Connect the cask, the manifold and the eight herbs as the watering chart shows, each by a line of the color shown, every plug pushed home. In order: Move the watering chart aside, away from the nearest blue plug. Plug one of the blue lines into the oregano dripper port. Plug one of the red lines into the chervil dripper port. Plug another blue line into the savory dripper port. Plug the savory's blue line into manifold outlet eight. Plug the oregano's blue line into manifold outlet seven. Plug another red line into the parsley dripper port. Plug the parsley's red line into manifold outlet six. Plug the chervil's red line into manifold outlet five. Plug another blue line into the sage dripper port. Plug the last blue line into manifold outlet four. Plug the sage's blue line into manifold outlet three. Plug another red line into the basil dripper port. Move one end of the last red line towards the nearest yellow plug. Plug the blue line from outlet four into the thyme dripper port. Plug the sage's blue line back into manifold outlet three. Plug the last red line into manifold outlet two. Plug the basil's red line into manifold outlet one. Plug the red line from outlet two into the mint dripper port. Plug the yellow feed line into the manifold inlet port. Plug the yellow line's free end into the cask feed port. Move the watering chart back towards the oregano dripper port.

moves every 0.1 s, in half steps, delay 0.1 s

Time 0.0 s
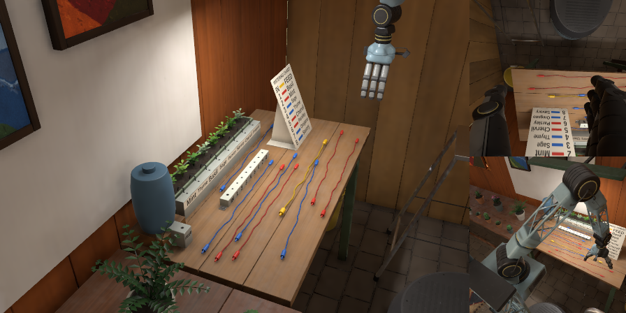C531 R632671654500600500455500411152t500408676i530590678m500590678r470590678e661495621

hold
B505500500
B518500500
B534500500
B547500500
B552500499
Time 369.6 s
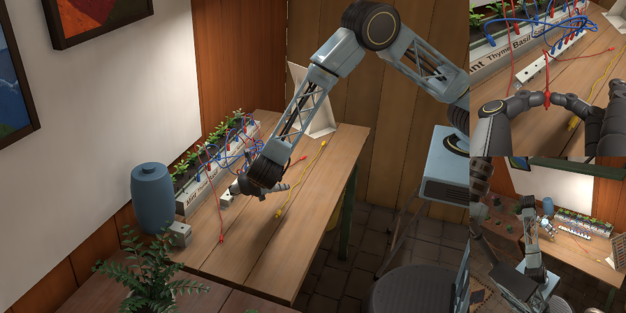C531 R503716552486566574596491526006t500483658i530615665m500513660r470619662e580578528

R467508576558504521500
R472514581556504521500
R475518584553504520500
R480526582545504517500
R485532573536502513500
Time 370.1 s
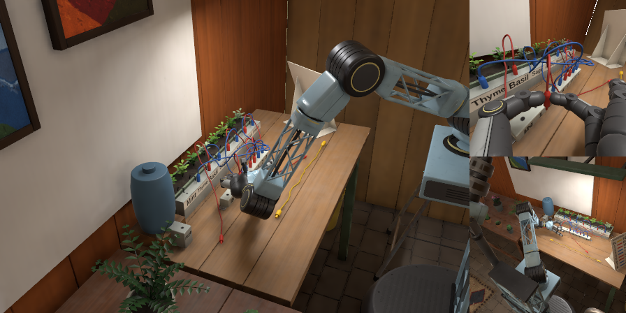C531 R495718573483523596598497518006t500483658i530615665m500513660r470619662e570601513

R489532559522500509500
R493528544512500503500
R497516524
R499506510
hold
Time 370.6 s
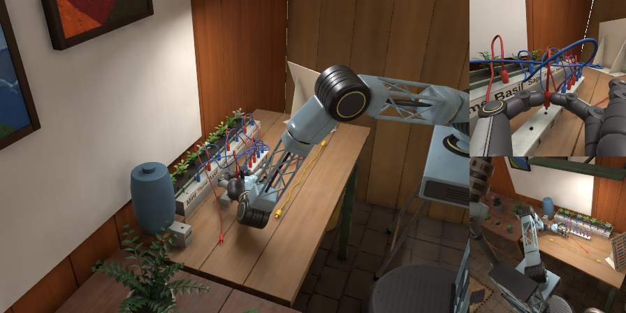C531 R493723584483508598599499517006t500483658i530615665m500513660r470619662e563618513

hold
hold
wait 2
R500508500
R501514498
R500516500
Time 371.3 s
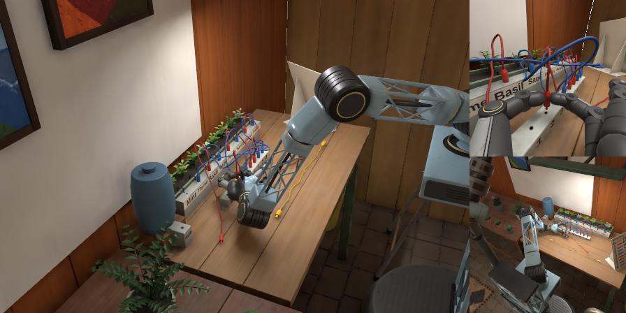C531 R493724584483508598599499517006t500483658i530615665m500513660r470619662e563618513

R499510502
R499508504
R499508504
R501508502
R502508501
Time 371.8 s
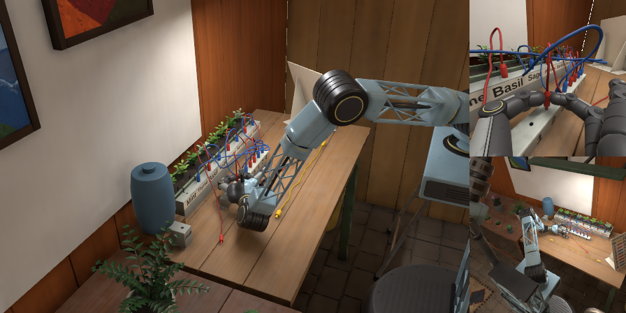C531 R493727585483508598599499517006t500483658i530615665m500513660r470619662e562621513

R501508498
R501508498
hold
hold
Rt500504498m500494497
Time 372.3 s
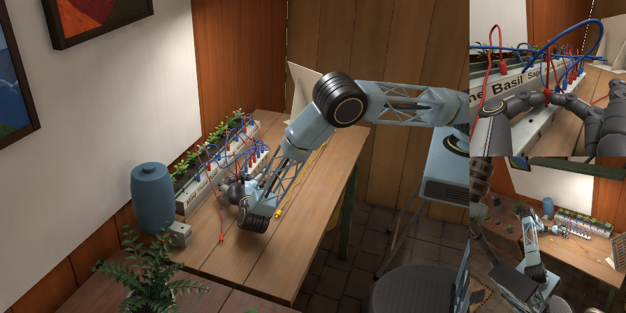C531 R493728584483508598599499517005t500483657i530615665m500512659r470619662e562622513

Ri500498501r500499500
Rm500493497
Rt500505498i500497502m500492496r500499500
Rm500491496r500502498
R499498502t500506497i500497502m500490495r500504497
hold
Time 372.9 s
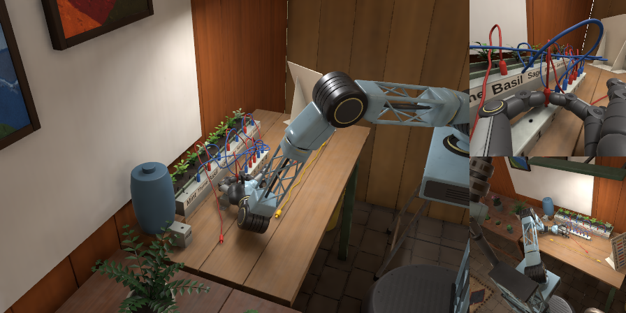C531 R493728584483508598599499517005t500484658i530612667m500512660r470612667e562622513

Rt500508496i500497502m500489494r500504497
hold
R499502502i500497502m500487493r500500499
R499504502
R499508502t500509495i500497502m500486492
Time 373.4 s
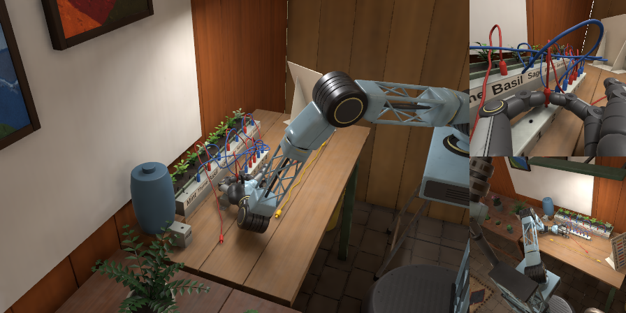C531 R493728584483508598599499517005t500484658i530608669m500512660r470612667e562622513

R499510502i500496502m500485491r500503498e500510492
Re500508492
Rt500510494i500497502m500483490r500503498
hold
Rt500511494i500497502m500482489r500499501
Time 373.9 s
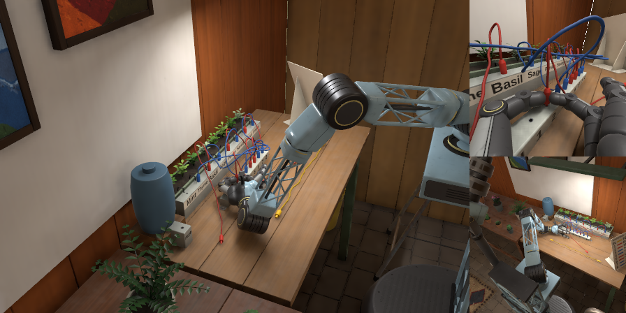C531 R493729585483508598599499517004t500484658i530604672m500512660r470613667e562623512

hold
Rt500512493i500497501m500481488r500498501
hold
Rt500513492i500497501m500479487r500498501
Rt500510494m500484490r500497502
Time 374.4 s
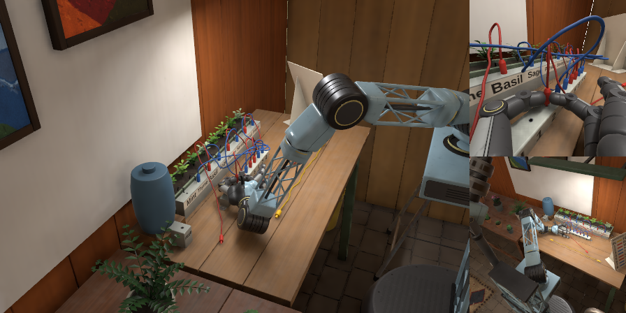C531 R493729585483508598599499517004t500484658i530600674m500512660r470610669e562623512

Rt500503498i500500501m500494497r500500501
Rt500499500i500502500m500500501r500501499
Rm500501500
Rt500499500r500501499
Rt500498500m500502500r500506496
Rt500496500m500503500r500506496
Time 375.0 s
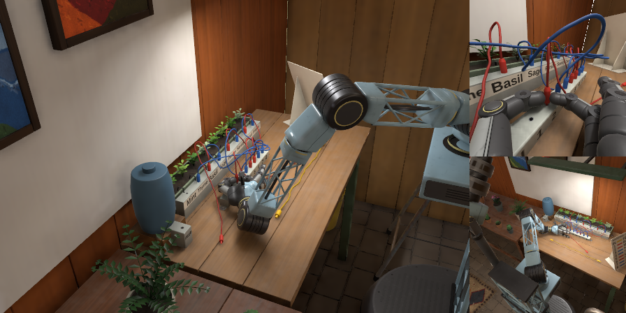C531 R493730584483508598599499517006t500483658i530601674m500513660r470605672e562623512

Rt500492501i500507495m500508500r500509493
Rt500492501i500512492r500509493
Rt500496500i500515490m500504500
Rt500500499i500515489r500508494
Rt500501500i500512491r500505496
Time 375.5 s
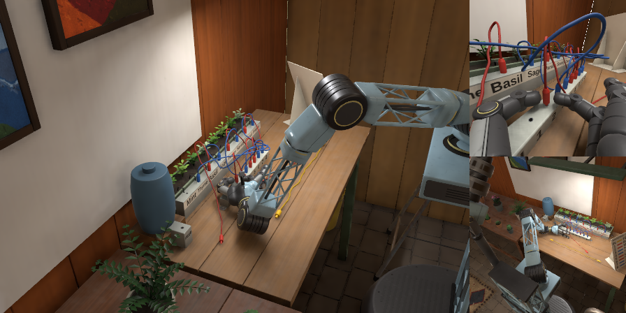C531 R493730585483508598599499517021t500476658i530612667m500521660r470613667e562623512

Rt500501500r500505496
R502498501i500504496r500505496
hold
R500498500i500501499r500505496
R500498500r500505495
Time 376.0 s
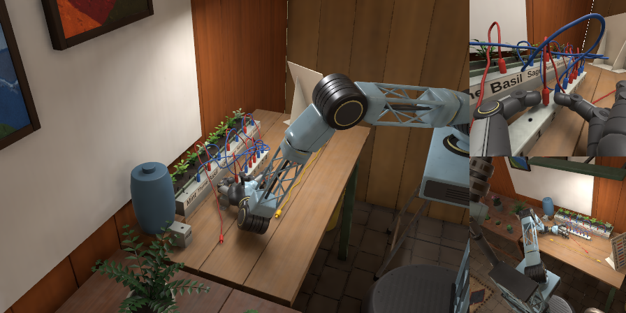C531 R493729585483508598599499517020t500477658i530623658m500521660r470619662e562623512

R499494502494500500500
R500490506488500499500r500504496
R502486509485500500500r500503497
R502490509485500500500r500503497
R500492506490500499500
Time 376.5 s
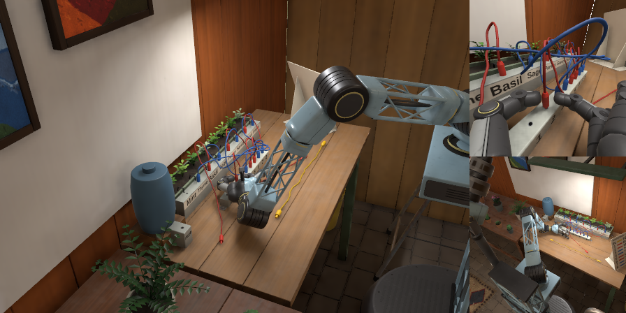C531 R493728586483515597599500517020t500477658i530624657m500521660r470620661e563618514

Rr500503497
Rr500503497
Rr500503497
Rr500503497
Rt500502500m500498500r500508493
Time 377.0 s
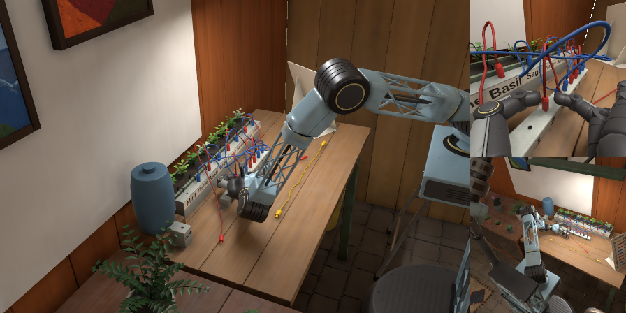C531 R493727586483519597599500517020t500477658i530624657m500521660r470616664e563614516

Rt500505500m500495500
hold
Rt500504500m500495500
Rt500503500m500495500
Rt500498500m500495500
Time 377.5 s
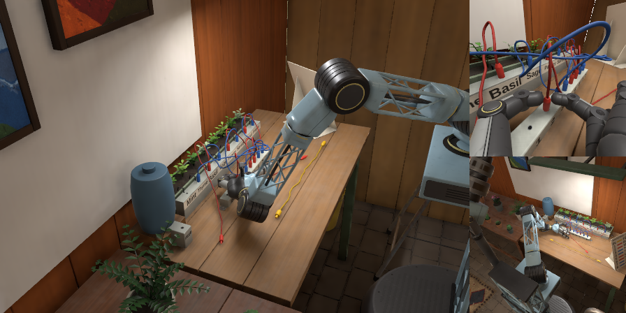C531 R493727586483519597599500517010t500481658i530624657m500515660r470622660e563614517

Rt500499500m500499500
Rt500505497i500497503m500492495r500501499
Rt500511494i500493506m500485490r500498502
Rt500514492i500493506m500480487r500494505
Ri500492506r500492506
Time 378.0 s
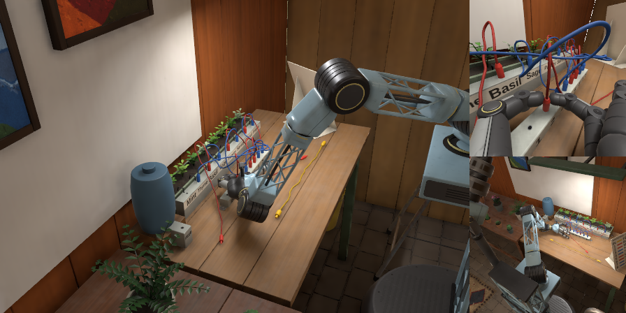C531 R493727586483519597599500517005t500482657i530620661m500511659r470620662e563614517

Rt500513494i500492506m500481489r500491506
Ri500492506r500493505
Ri500492505r500492505
Ri500492505r500492505
Ri500493504
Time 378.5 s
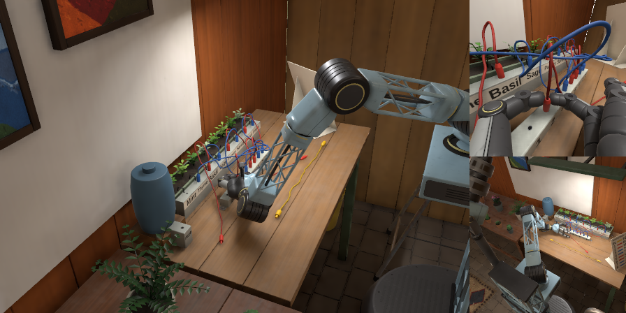C531 R493727586483519597599500517004t500484656i530608670m500511659r470607670e563614517

R502500499i500493504r500495503
R502506501
R502510501i500495502r500497501
R502514501
R500518500i500496502r500498501
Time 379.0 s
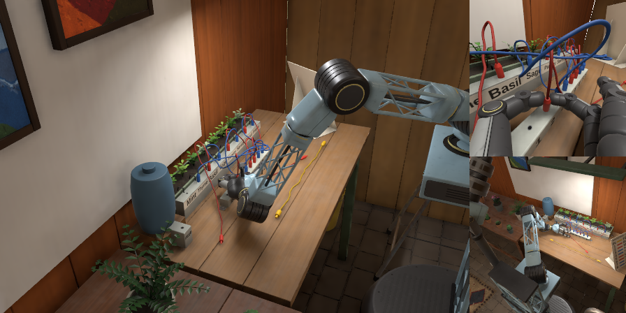C531 R493727586483519597599501517004t500484656i530599675m500511659r470600674e563614517

R500524500i500496502r500496502
R502526499
R502522499
Rt500513493m500481488
hold
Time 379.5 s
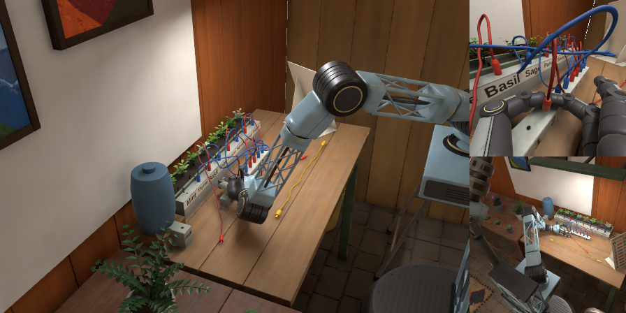C531 R493730588483519597599501517000t500486656i530595676m500507658r470596676e562616517

hold
hold
R502514492
hold
R503516490
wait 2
R503508497t500506497m500490495
R502500501t500499500m500499500
Rm500501500
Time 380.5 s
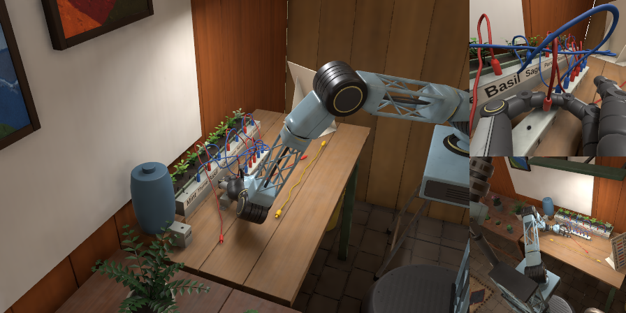C531 R492730588483520597599501517000t500486656i530595676m500507658r470596676e562616518

R501498498t500499500
Rt500499499m500501499
R501498498t500499499m500501499
R501498498t500495499i500502499m500505499r500502499
R501496498t500490501i500516492m500512501r500515492
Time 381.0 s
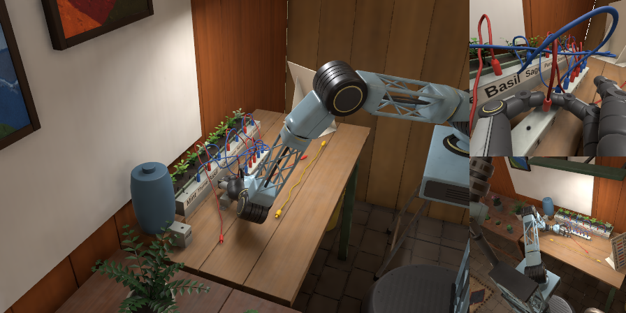C531 R493730588483519597599500517002t500484657i530595676m500509659r470596676e562616517

R502496494t500490501i500520488m500514501r500517490
R503496490i500520487m500508501r500516490
R503496488t500499501i500514489m500502501r500512491
R503496490t500502501i500510492r500512491
Rt500504501i500506495r500509493
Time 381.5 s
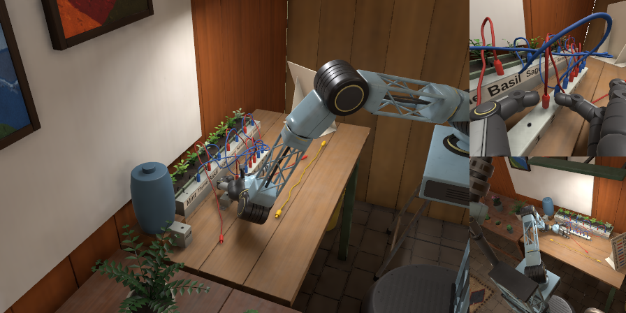C531 R493729586483519597599500517025t500474657i530618663m500522660r470615665e563615516

Ri500504497m500499500
Rr500502498
hold
Ri500501499r500502498
Rr500503497
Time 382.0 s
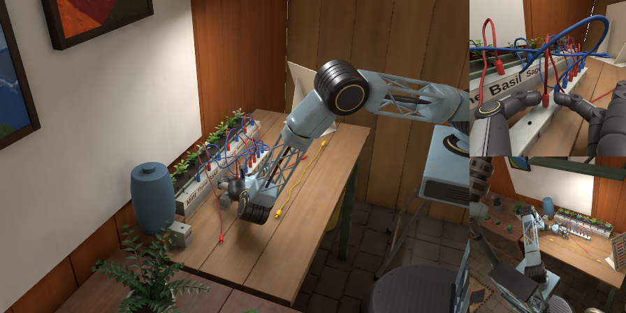C531 R493728585483519597599500517020t500477658i530623658m500521660r470622659e563615516

hold
hold
R499500502r500504496
hold
R498498501
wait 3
Rt500504499m500497500r500503497
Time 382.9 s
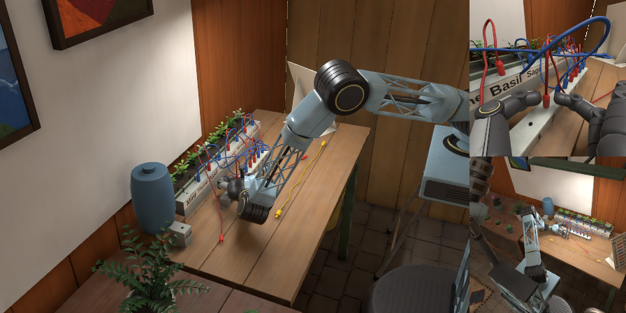C531 R493728585483519597599500517020t500477658i530623658m500521660r470622659e563615516

Rt500505499m500495500
Rm500495500
Rt500499500m500495500
Rm500495500
Rm500495500
Rt500503498i500501499m500497498r500503497
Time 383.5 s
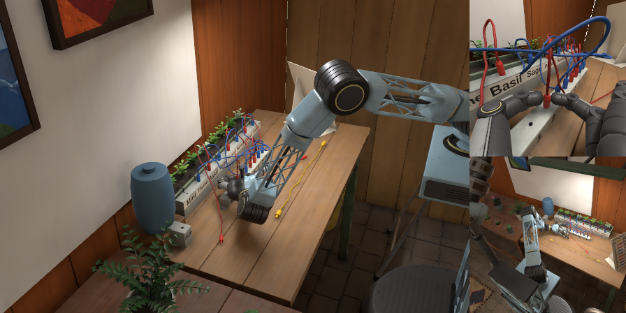C531 R493728585483519597599500517011t500480658i530623658m500514660r470621660e563615516

Rt500509496i500498502m500490494r500500499
Rt500514493i500494505m500483489r500496503
Rt500514493i500491507m500481488r500494505
R502500501t500514493i500491507m500480488r500495504
Ri500494504r500496503
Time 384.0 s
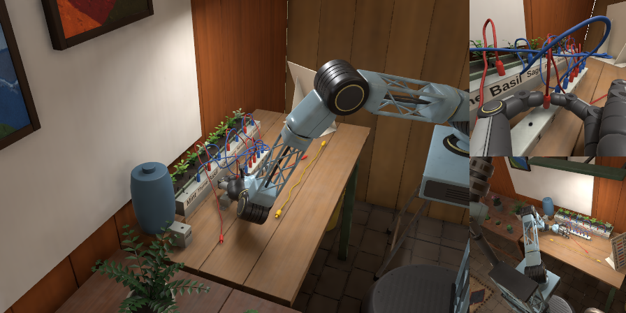C531 R493728586483519597599500517006t500482657i530616665m500512659r470614666e563615516

Ri500497502r500496502
Rr500497502
hold
Rm500479487r500495503
R500502500i500502498r500496503
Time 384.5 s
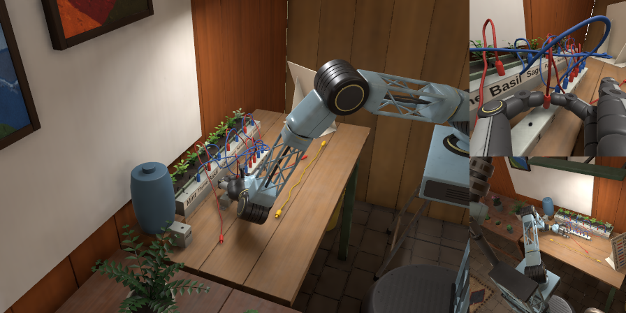C531 R493728586483519597599500517006t500483657i530606672m500512659r470609669e563615516

R500508500
R500512500
R502516501r500502499
R502520501
R502526501
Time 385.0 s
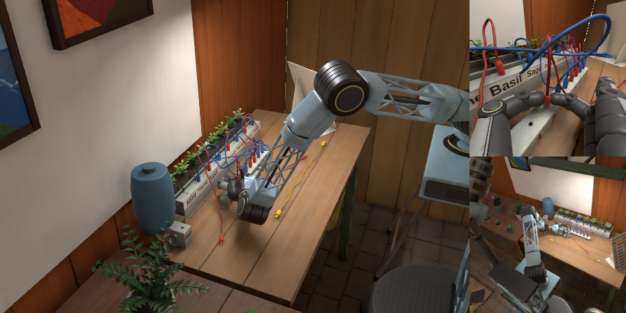C531 R493729586483519597599501517006t500483657i530602674m500512659r470606672e563616517

R502528501
hold
hold
hold
hold
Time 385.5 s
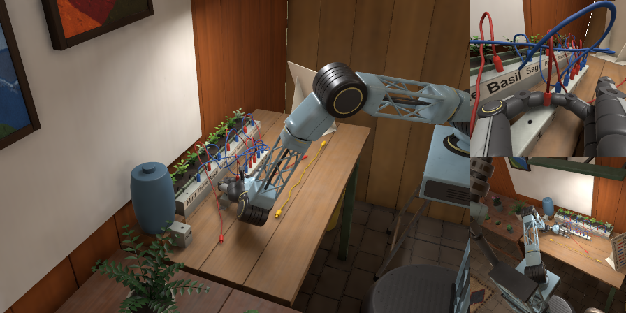C531 R493731586483519597599501517005t500483657i530602674m500512659r470607671e562617517

hold
R501506498t500506497i500503498m500489495
R500502500t500501500i500501500m500499500r500501500
R501502502t500499500m500499500
R501500502m500500499
Rt500499499m500500499r500500501
Rt500499499m500501499r500501500
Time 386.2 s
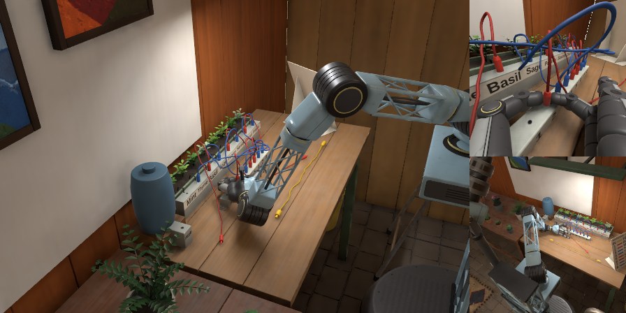C531 R493731586483519597599500517009t500481657i530602674m500513660r470607671e562617517

R500500500t500495500i500505497m500506500r500503498
R500498500t500494501i500513491m500508500r500508494
R501494498i500511493m500506501r500513490
R503492497t500499500i500513490m500502500r500513490
R503490497t500501500i500511491r500509492
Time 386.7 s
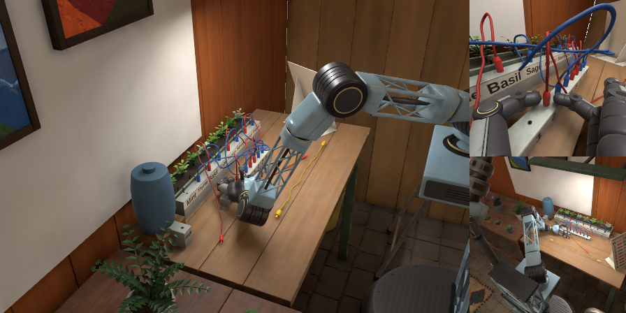C531 R493730586483519597599500517021t500476658i530612667m500521660r470614666e562617517

R503492497t500502500i500509492r500505495
Ri500509492r500503497
R501498498i500505496
R500498500i500505496
hold
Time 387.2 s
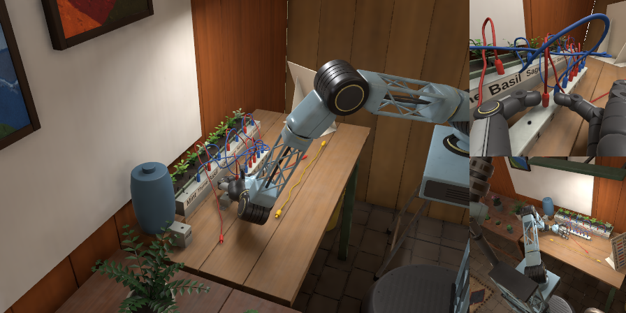C531 R493729585483519597599500517020t500477658i530621660m500521660r470624657e563615516

hold
Ri500502498
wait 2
R498498499
R499498498
R499498498
hold
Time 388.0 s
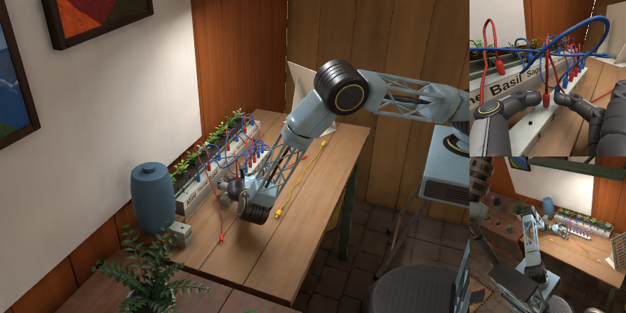C531 R493728585483519597599500517020t500477658i530623659m500521660r470624657e563615516

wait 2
Rt500503500i500502498m500497500
Rt500505500m500496500
Rm500496500
Rt500504500m500496500
Rt500498500m500496500
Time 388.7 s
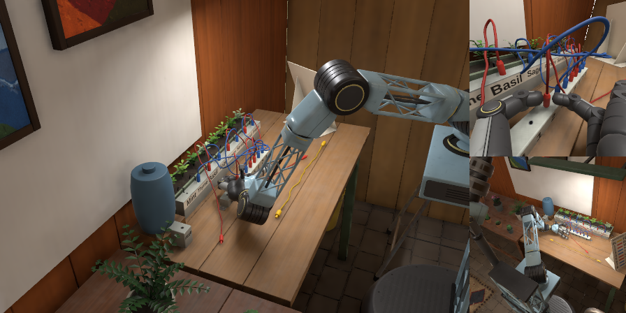C531 R493728585483519597599500517013t500481658i530622659m500517660r470624657e563615516

Rm500496500
Rt500501499m500497499
Rt500508496i500499500m500491494r500495504
Rt500514493i500496504m500484490r500493506
Rt500514493i500493506m500482489r500492506
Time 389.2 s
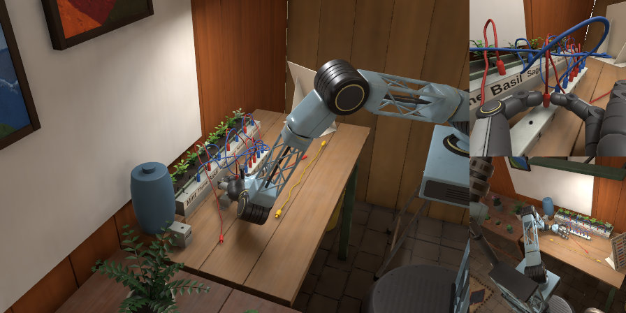C531 R493728585483519597599500517009t500481657i530621660m500513659r470623658e563615516

Rt500513493i500493505m500481489r500492506
Ri500493505r500492506
Rt500513493i500493505r500492505
Ri500493505r500492505
Rr500492505
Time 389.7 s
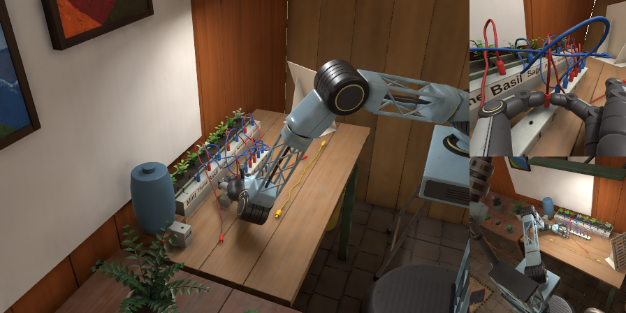C531 R493728585483519597599500517006t500483657i530611668m500513658r470611667e563615516

Ri500498501r500492505
R502502501i500501499r500492504
R502506501r500491504
R502512501i500498501r500493503
R500516500
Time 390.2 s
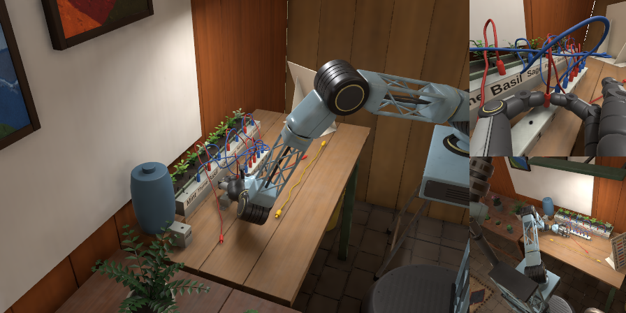C531 R493728585483519597599500517006t500484657i530607671m500513659r470598674e563615516

R500520500i500496502
R502524501
R502526501i500497502m500480488
Ri500496502
hold
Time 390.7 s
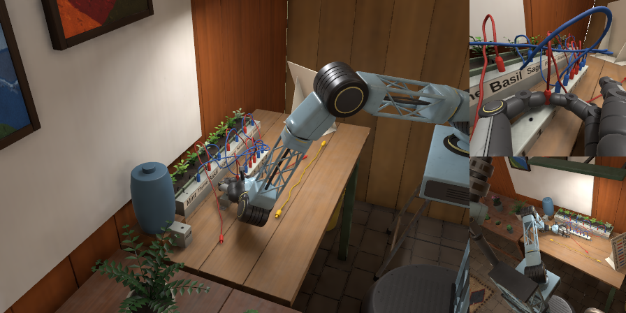C531 R493731585483519597599501517005t500484656i530603673m500513659r470595676e562617516

Ri500499500
Ri500498500
hold
Ri500496502
hold
hold
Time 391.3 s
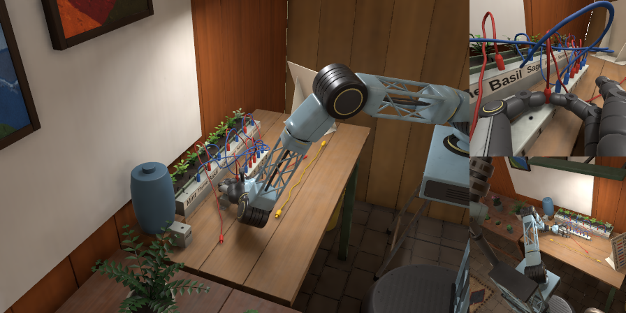C531 R493731585483519597599501517005t500484657i530597675m500512659r470595676e562618516

R502510501
R502512501
hold
hold
hold
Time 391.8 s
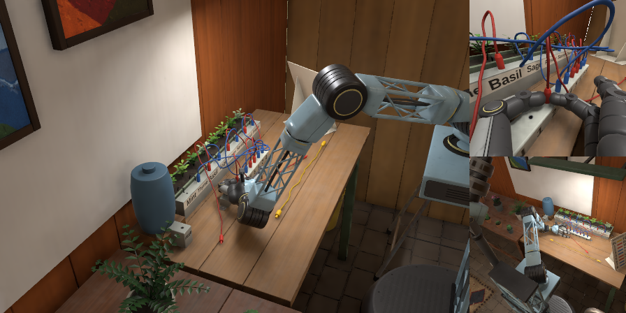C531 R493732585483519597599501517005t500484657i530595676m500512659r470595676e562618516

R502504501t500506497m500489495
R500500500t500500501m500499500
Rt500499500m500501500
R501498502
Rt500499499m500501499
Rt500498500i500502499m500502500r500502499
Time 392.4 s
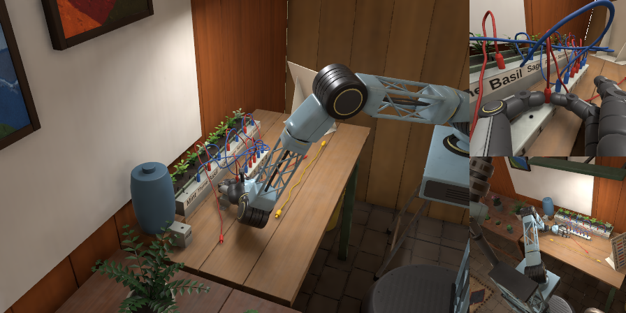C531 R493731584483519597599500517007t500483657i530595676m500514659r470595676e562618516

R499498502t500494500i500504498m500506500r500504498
R500496500t500493501i500516491m500506501r500516491
R502494501i500518489r500520489
R503490503t500499501i500518489r500516490
R501488502i500515489r500514490
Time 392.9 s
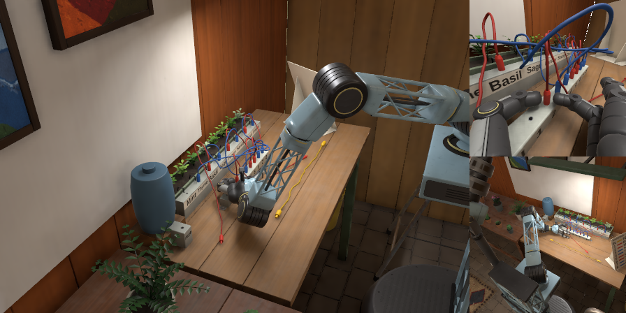C531 R493731585483519597599500517019t500477657i530608669m500520659r470608669e562617516

R501488502i500510492r500510492
Ri500506495
Ri500503497r500504497
hold
hold
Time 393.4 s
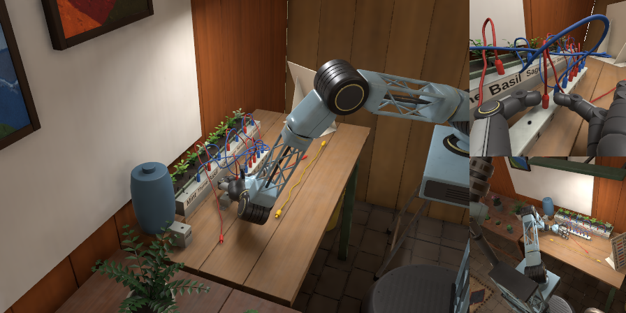C531 R493729585483519597599500517019t500477658i530624657m500520659r470624658e563615517

Ri500505496
Ri500505496
hold
hold
hold
